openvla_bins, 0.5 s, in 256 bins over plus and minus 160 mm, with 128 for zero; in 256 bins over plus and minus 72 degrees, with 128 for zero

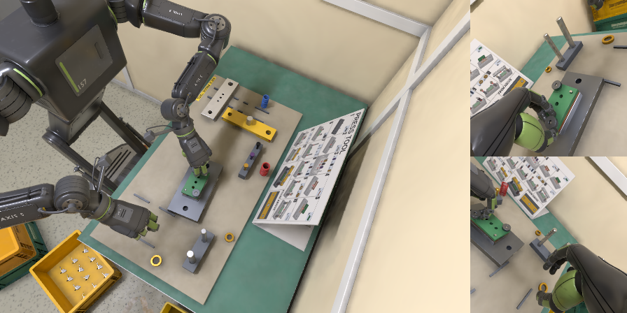R -257 182 798, -7 46 88, 97 22 -4, 37, tips 15 20 125, 24 73 126, 6 72 125, -10 40 66, -21 39 60. L -134 39 973, -6 47 88, -61 -72 34, 16, tips 15 -32 124, 25 -63 125, 5 -63 125, -10 -43 56, -22 -42 51. Base. Camera 972, 7 -46 -88

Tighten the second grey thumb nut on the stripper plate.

128 128 128 128 128 128 98 128 128 128 128 128 128 128 128 128 128 128 128 128 128 128 128 129 128 126 144 159 4 128 129 128 128 128 128 128 128 128 128 128 128 128 128 128 128 128 128
